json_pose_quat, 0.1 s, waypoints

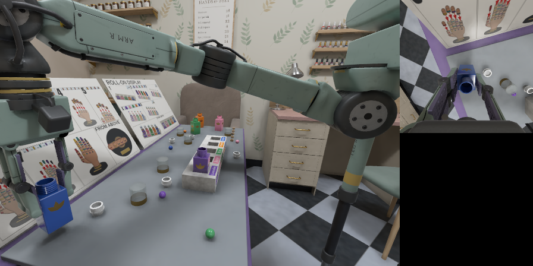R 779 324 92, 0 0 -100, -26 -97 0, 35. Base. Camera 497 505 263, 21 -94 -28, -97 -22 1
{"arm": {"position": [0.779, 0.324, 0.092], "rotation": [0.001, -0.992, 0.129, -0.001], "gripper": 0.035}, "base": [0.000, 0.000, 0.000]}

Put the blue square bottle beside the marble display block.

{"arm": {"position": [0.727, 0.283, 0.112], "rotation": [0.001, -0.991, 0.135, 0.001], "gripper": 0.000}}
